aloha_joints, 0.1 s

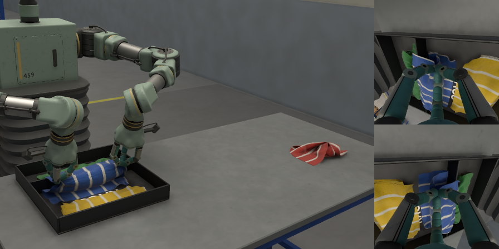R joints 84 21 -94 77 -115 116 48, 489 -103 72, -35 0 -94, -81 50 31, 2, tips 0 -5 146, 6 7 146, -10 6 143. L joints 87 21 -99 77 -110 111 49, 489 110 71, -35 0 -93, 81 50 -31, 0, tips 0 4 146, 6 -8 146, -7 -1 141. Torso joints 394. Base. Camera 1595 -492 655, -75 57 -34, 59 80 4
[1.516, 0.371, -1.721, 1.351, -1.921, 1.946, 0.852, 0.00, 0.000, 0.004, 0.146, 0.006, -0.008, 0.146, -0.007, -0.001, 0.141, 1.472, 0.361, -1.639, 1.343, -2.012, 2.019, 0.837, 0.01, 0.000, -0.005, 0.146, 0.006, 0.007, 0.146, -0.010, 0.006, 0.143, 0.394, 0.000, 0.000, 0.000]

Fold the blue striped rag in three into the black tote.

[1.507, 0.316, -1.757, 1.204, -1.893, 1.985, 0.735, 0.17, 0.000, -0.020, 0.129, -0.022, 0.013, 0.121, 0.012, 0.007, 0.126, 1.470, 0.306, -1.677, 1.199, -1.988, 2.046, 0.731, 0.16, 0.000, 0.020, 0.129, -0.022, -0.013, 0.120, 0.012, -0.007, 0.126, 0.394, 0.000, 0.000, 0.000]
